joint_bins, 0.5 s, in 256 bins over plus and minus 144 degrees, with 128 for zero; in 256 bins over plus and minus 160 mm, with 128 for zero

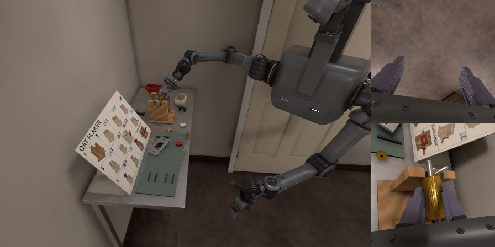R joints 105 128 -96 113 -47 3 -157, 353 -657 1013, 79 -7 -60, 46 -59 67, 31. L joints 14 -9 -25 75 -23 -90 122, 460 -9 655, 2 -4 -100, -95 30 -3, 94. Torso joints 355. Base. Camera 1025 130 1623, -58 -52 -63, -67 74 0

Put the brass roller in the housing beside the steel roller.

128 128 124 127 132 128 126 49 128 128 128 128 128 128 128 255 128 128 128 128
